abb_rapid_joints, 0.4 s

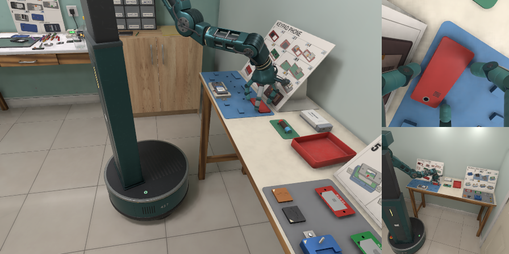R joints 61 33 56 29 -60 130, 380 -436 21, 0 0 -100, -94 33 0, 79, tips 0 -47 152, 42 24 152, -41 24 152. Torso joints 749. Base. Camera -272 -1011 482, 40 70 -59, 87 -49 2
MoveAbsJ [60.5,32.6,56.0,29.3,-59.9,130.2], vmax, fine, tool0;
g_MoveTo 78.8;
Set_thumb [0.0,-47.3,152.3];
Set_index [41.5,24.0,152.3];
Set_middle [-41.5,23.9,152.2];
Set_torso [749.4];
Set_base [0.0,0.0,0.0];

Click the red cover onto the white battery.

MoveAbsJ [60.4,32.5,56.0,29.3,-59.6,130.2], vmax, fine, tool0;
g_MoveTo 69.6;
Set_thumb [0.0,-41.8,154.3];
Set_index [38.0,21.5,153.8];
Set_middle [-38.0,21.9,153.7];
